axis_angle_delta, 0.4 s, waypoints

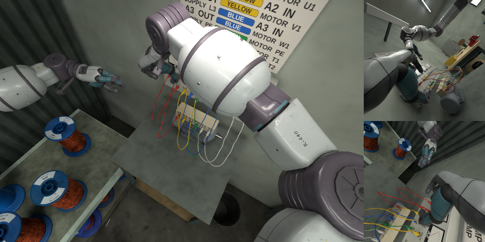R 733 142 406, 33 -27 -90, 2 96 -28, 38, tips 20 18 143, 22 98 145, 9 54 93. L 672 325 302, 41 -71 -58, 1 64 -77, 39, tips 23 -18 143, 22 -98 145, 9 -55 92. Base. Camera 336 -116 879, 49 20 -85, 49 -87 8

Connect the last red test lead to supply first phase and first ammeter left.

right position: -4.6 -6.0 1.4; rotation: 0.95 -0.30 0.08 12.2; gripper: 3.8; thumb: 0.2 -0.1 0.0; index: 0.0 0.0 0.0; middle: 0.0 0.0 0.0
left position: 0.0 -0.1 0.0; rotation: 0.82 0.07 -0.57 0.1; gripper: 3.8; thumb: 0.0 0.0 0.0; index: 0.0 0.0 0.0; middle: 0.0 0.0 0.0
base: 0.0 0.0 0.0
